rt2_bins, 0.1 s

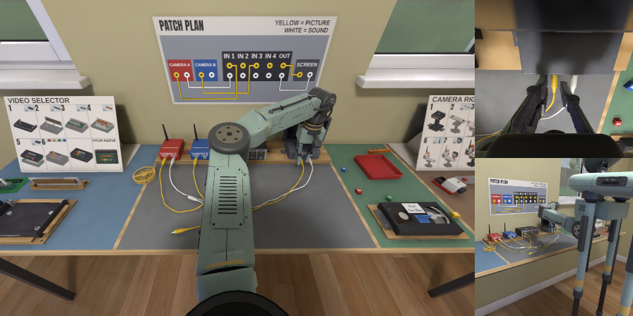R 810 -265 58, 1 0 -100, 1 -100 0, 22. Base. Head 0 41. Camera 241 0 552, 76 0 -66, 0 -100 0

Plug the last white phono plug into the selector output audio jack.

0 125 136 134 125 119 135 202 128 128 128 128 128
